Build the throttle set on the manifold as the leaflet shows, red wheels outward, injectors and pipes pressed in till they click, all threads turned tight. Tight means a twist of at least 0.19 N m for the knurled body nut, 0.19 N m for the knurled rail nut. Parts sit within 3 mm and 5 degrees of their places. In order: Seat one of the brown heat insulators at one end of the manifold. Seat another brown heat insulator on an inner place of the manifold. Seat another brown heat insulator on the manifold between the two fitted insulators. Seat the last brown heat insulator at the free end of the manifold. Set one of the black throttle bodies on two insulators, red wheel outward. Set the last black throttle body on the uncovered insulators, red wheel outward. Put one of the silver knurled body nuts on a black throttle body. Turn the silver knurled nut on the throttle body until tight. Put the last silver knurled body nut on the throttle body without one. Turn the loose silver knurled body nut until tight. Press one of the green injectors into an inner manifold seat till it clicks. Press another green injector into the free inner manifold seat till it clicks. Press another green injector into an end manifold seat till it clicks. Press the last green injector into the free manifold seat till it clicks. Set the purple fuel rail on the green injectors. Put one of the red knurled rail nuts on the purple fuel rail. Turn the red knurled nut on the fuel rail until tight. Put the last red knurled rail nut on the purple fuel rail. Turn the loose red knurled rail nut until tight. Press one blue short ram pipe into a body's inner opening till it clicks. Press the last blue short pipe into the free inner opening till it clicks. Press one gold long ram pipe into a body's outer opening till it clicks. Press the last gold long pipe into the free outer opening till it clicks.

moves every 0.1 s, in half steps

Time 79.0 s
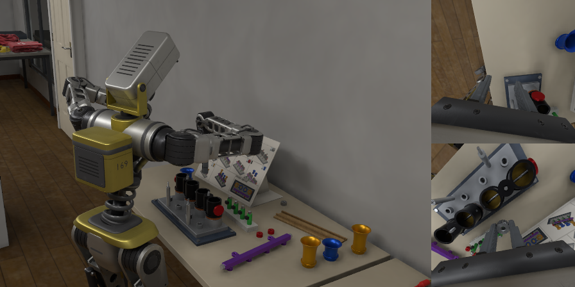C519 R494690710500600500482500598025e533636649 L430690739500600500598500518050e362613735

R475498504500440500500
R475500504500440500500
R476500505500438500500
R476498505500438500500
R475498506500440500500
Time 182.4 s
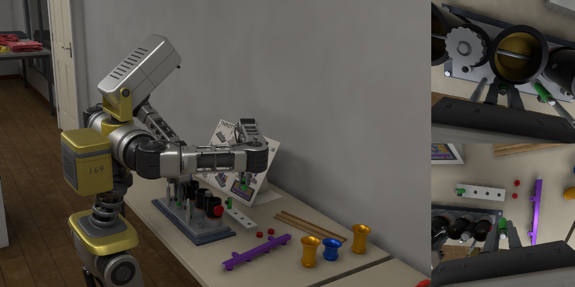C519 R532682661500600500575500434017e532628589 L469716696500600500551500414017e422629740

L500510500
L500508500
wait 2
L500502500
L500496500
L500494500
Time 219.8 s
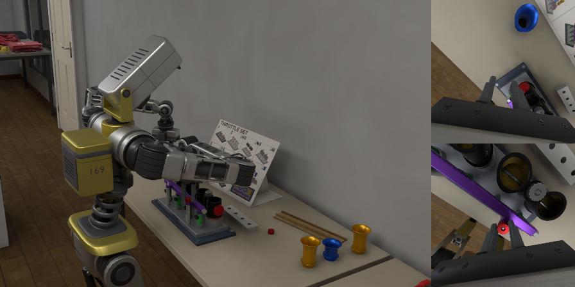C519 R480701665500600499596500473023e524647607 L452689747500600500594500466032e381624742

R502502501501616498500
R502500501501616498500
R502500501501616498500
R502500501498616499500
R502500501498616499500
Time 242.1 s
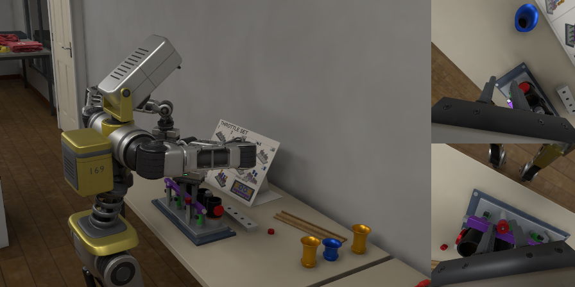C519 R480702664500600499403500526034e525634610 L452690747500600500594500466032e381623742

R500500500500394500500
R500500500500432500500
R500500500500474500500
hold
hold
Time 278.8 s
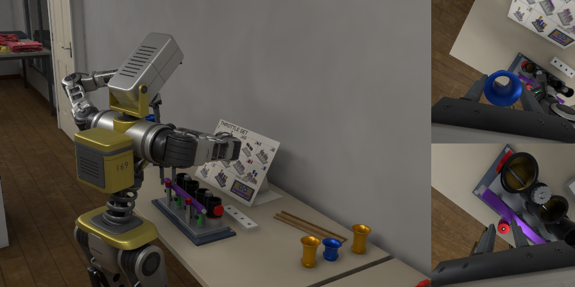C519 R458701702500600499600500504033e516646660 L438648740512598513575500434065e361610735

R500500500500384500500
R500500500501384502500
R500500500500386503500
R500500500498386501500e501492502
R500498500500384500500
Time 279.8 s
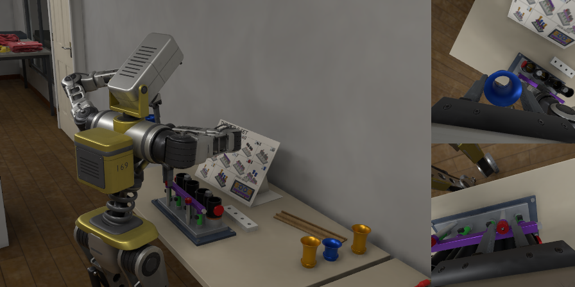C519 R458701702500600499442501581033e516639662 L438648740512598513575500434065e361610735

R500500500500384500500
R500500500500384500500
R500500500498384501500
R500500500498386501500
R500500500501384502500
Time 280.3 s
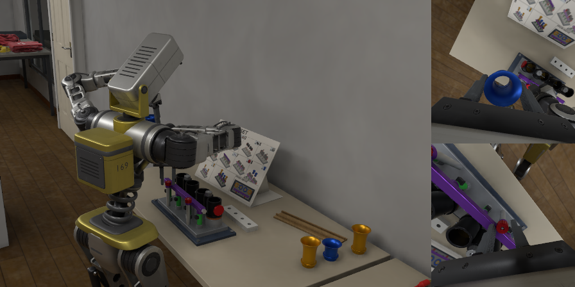C519 R458701702500600499401500487033e516636662 L438648740512598513575500434065e361610735

R500500500501392502500
R502500499500432500500
R500500500
hold
R500500500500500500500
hold
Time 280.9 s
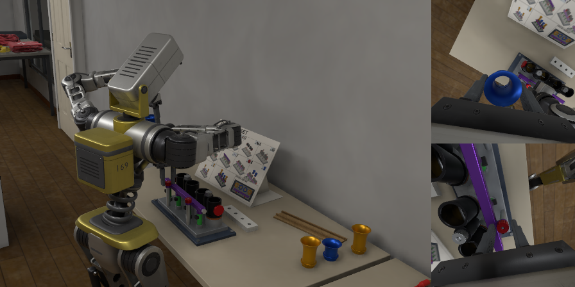C519 R458701702500600499414500448033e516635662 L438648740512598513575500434065e361610735

R500500500500504500467
R500500500500522500500
R500500500500546500500
R500500500500576500500
R500500500500602500500
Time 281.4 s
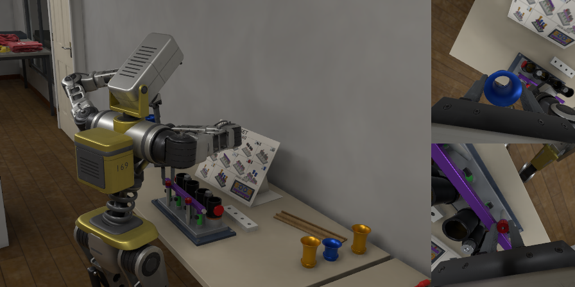C519 R458701702500600499401500489023e516635662 L438648740512598513575500434065e361610735

R499500498500614500500
R499500498500616500500e499516498
R497500500499616498500
R497500500499616498500
R497500500500614497500
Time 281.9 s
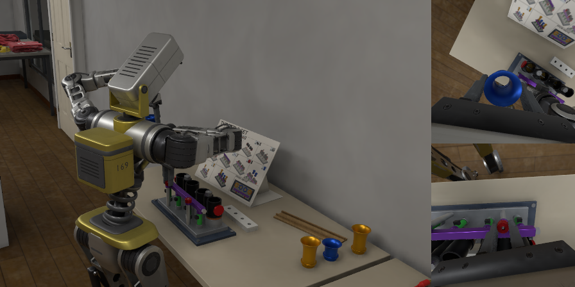C519 R458701702500600499444501583023e517639661 L438648740512598513575500434065e361610735

R497500500500614497500
R497500500500616500500
R496500501500612500500
R496500501500584500500
R497500503500554500500
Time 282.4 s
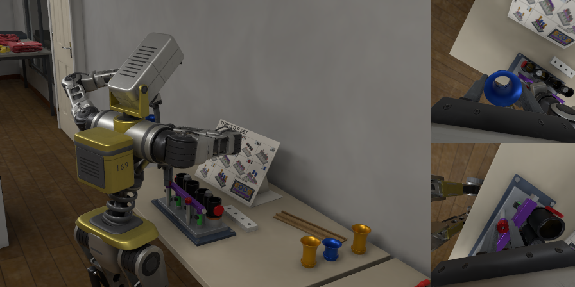C519 R458701702500600499531501595023e516641661 L438648740511598513575500434065e361610735

R497500503500540500500
R497500503500538500500
R497500503501538502500
R497500503501544502500
R497500503502570499500
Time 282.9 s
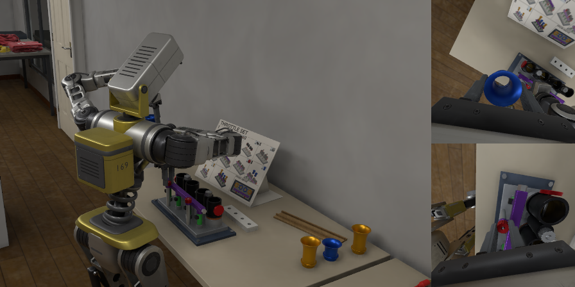C519 R458701702500600499566501575023e516642661 L438648740512598513575500434065e361610735

R497500503502598499500e497520497
R497500503502612499500
R497500503502616499500
R497500503502616499500
R498500504502616499500
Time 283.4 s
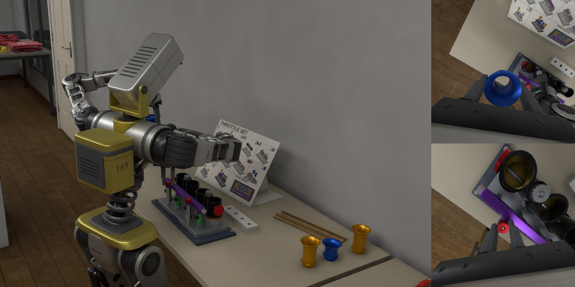C519 R458701702500600499598500480023e516647660 L438648740512598513575500434065e361610735

R498500504500616497500
R500500503500616497500
R500500503500614497500
R500500503500614497500
R500500503500616497500e488528495
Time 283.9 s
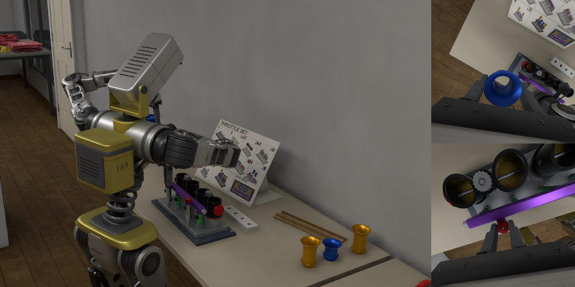C519 R458701702500600499530499405023e515652659 L438648740512598513575500434065e361610735

R500500503499608498500
R500500503500568500500
R498500501500526500500
hold
hold
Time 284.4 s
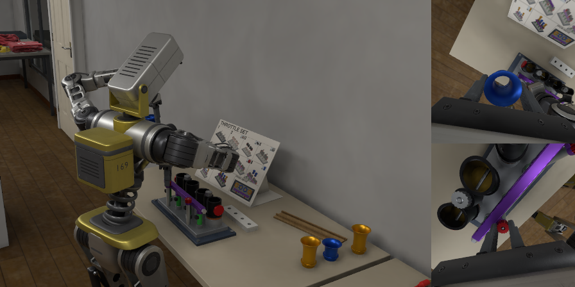C519 R458701702500600499488499401023e513656658 L438648740512598513575500434065e361610735

R500500500500478500510
R500500500500452500500
R500500500500420500500
R500500500498398501500
R501500502498388501500
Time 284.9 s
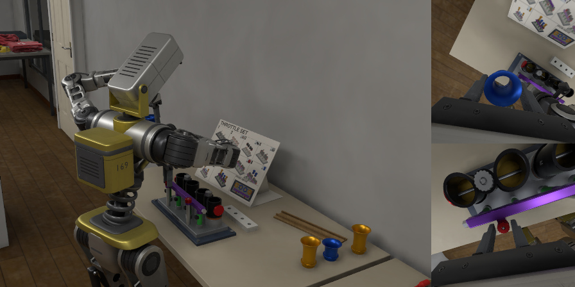C519 R458702702500600499550499414033e514653659 L438648740512598513575500434065e361610735

R501500502500384500500
R500500500501384502500
R499498498500384503500
R500500500498384501500
R500500500500384500500
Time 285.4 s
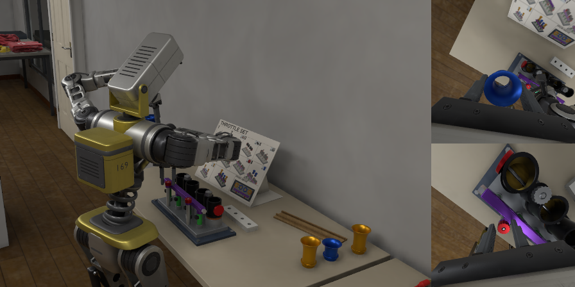C519 R458702702500600499600500504033e516646660 L438648740512598513575500434065e361610735

R500500500501384502500
R500500500500384503500
R500500500498386501500
R500500500500386500500
R500500500500384500500
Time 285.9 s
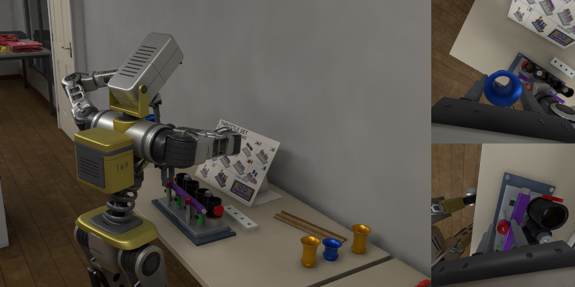C519 R458702702501600499544501590033e516642661 L438648740512598513575500434065e361610735

R500500500500384503500
R500500500500384503500
R502500499500384500500
R500500500500384500500e497498503
R498500501498384501500
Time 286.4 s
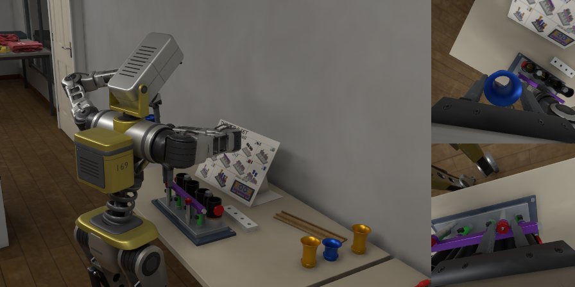C519 R458702702500600499442501581033e516639662 L438648740512598513575500434065e361610735

R500500500498386501500
R500498500501386502500
R500500500501384502500
R500500500498384501500
R500500500498384501500
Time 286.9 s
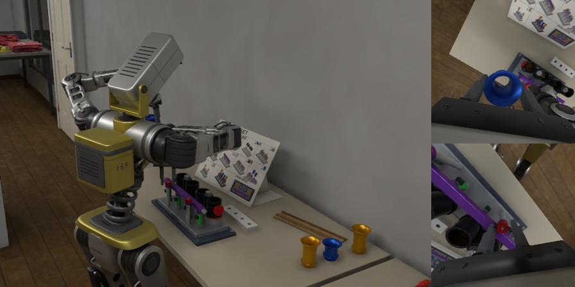C519 R458701702500600499401500487033e516636662 L438648740512598513575500434065e361610735

R500500500500392500500
R502500499500432500500
R500500500
R500500500500496500500
hold
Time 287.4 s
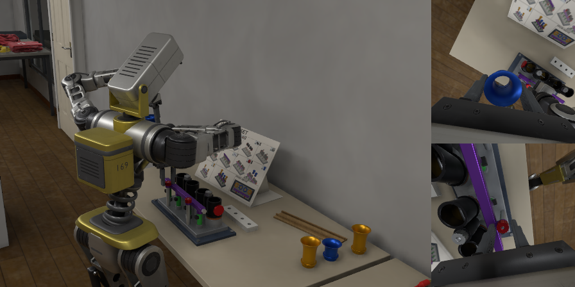C519 R458701702500600499414500448033e516635662 L438648740512598513575500434065e361610735

R500500500
R500500500500504500467
R500500500500522500500
R500500500500546500500
R500500500500576500500
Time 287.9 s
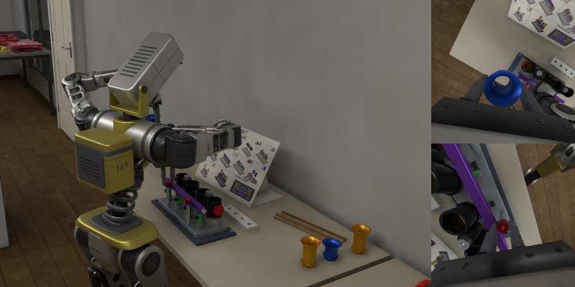C519 R458701702500600499404500471024e516635662 L438648740512598513575500434065e361610735

R500500500500594500500
R499500498500580500500
R499500498500554500500
R497500500500540500500
R497500500500538500500
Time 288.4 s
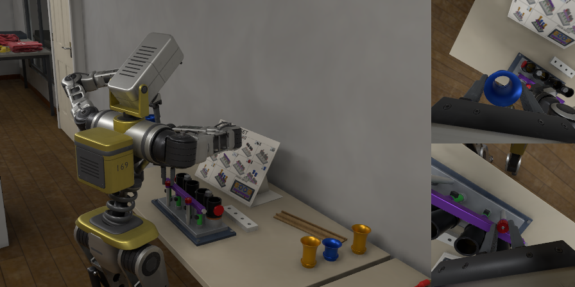C519 R458701702500600499404500529024e517637662 L438648740512598513575500434065e361610735

R497500500500536500500
R497500500499542498500
R497500500500568497500
R497500500500596497500
R497500500499610498500
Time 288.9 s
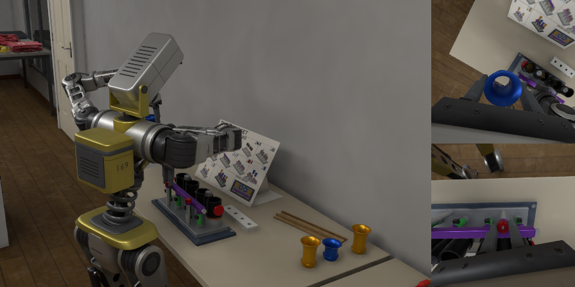C519 R458701702500600499441501581024e517638662 L438648740511598513575500434065e361610735

R497500500500612500500
R497500500500612500500e500516497
R496500501499614498500
R496500501499614498500
R496500501500612500500
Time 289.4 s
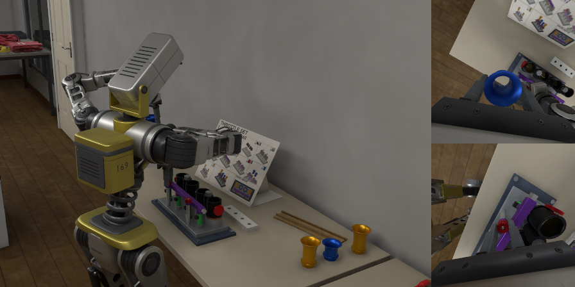C519 R458702702500600499541501591024e516641661 L438648740511598513575500434065e361610735

R497500503502612499500
R497500503502614499500
R497500503502614499500
R497500503502608499500e495522497
R497500503502582499500
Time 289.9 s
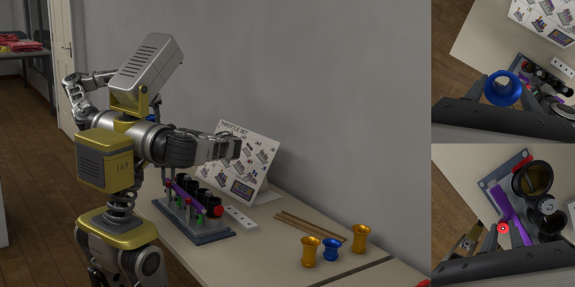C519 R458702702500600499599501514024e516645660 L438648740512598513575500434065e361610735

R498500504502554499500
R498500504502540499500
R498500504502538499500
R498500504500538497500
R498500504500538497500
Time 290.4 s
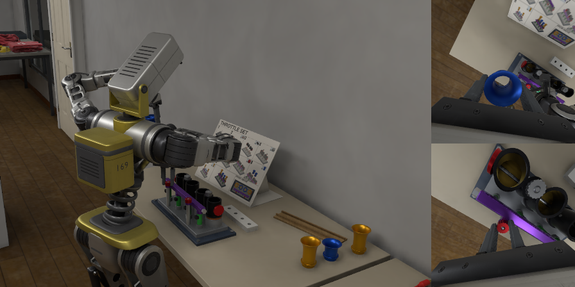C519 R458702702500600499597500476024e516648660 L438648740511598513575500434065e361610735

R500500500500500500500
hold
hold
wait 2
R500500500500500500500
R500500500500506500500
